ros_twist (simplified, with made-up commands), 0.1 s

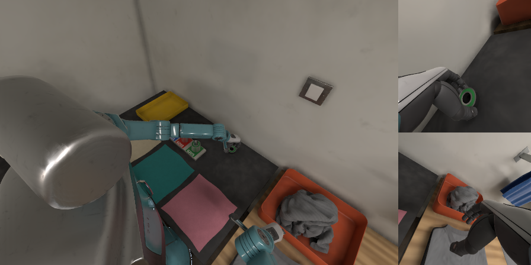R 470 -170 177, 0 0 -100, 100 0 0, 60, tips 15 9 124, 21 84 125, 4 84 125. L 616 293 25, 1 0 -100, -99 -12 -1, 44, tips 15 -16 124, 21 -75 125, 3 -74 125. Base. Camera 205 -214 903, 24 60 -76, 93 -36 1

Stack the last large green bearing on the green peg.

right_twist: {linear: {x: 0.000, y: 0.000, z: 0.000}, angular: {x: 0.00, y: 0.00, z: 0.00}}
right_gripper: {position: 0.060}
right_thumb: {thumb_x: 0.000, thumb_y: 0.000, thumb_z: 0.000}
right_index: {index_x: 0.000, index_y: 0.000, index_z: 0.000}
right_middle: {middle_x: 0.000, middle_y: 0.000, middle_z: 0.000}
left_twist: {linear: {x: 0.002, y: -0.003, z: 0.130}, angular: {x: 0.00, y: 0.00, z: 0.00}}
left_gripper: {position: 0.029}
left_thumb: {thumb_x: 0.000, thumb_y: 0.000, thumb_z: 0.000}
left_index: {index_x: 0.000, index_y: 0.000, index_z: 0.000}
left_middle: {middle_x: 0.000, middle_y: 0.000, middle_z: 0.000}
cmd_vel: {linear: {x: 0.000, y: 0.000}, angular: {z: 0.00}}
